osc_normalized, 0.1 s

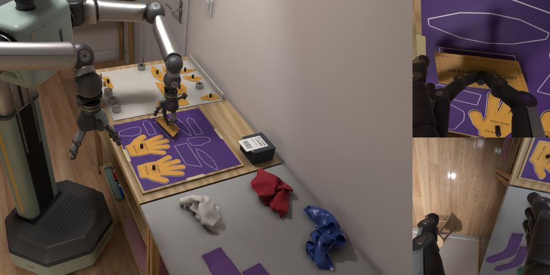R 491 -302 339, -1 0 -100, 50 87 0, 126, tips 0 -75 145, 23 74 147, 0 74 147, -23 74 147. L 514 266 56, -4 2 -100, 83 -55 -4, 8, tips 0 14 144, 23 -80 144, 0 -12 146, -23 -80 145. Base. Camera 1064 -1123 1197, -19 75 -63, 94 32 10

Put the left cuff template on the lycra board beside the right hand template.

[0.000, 0.000, 0.000, 0.000, 0.000, 0.000, -1.00, 0.000, 0.000, 0.000, 0.000, 0.000, 0.000, 0.000, 0.000, 0.000, 0.000, 0.000, 0.000, -0.004, 0.001, -0.025, 0.000, 0.000, 0.000, 1.00, 0.000, 0.000, 0.000, 0.000, 0.000, 0.000, 0.000, 0.000, 0.000, 0.000, 0.000, 0.000, 0.000, 0.000, 0.000]
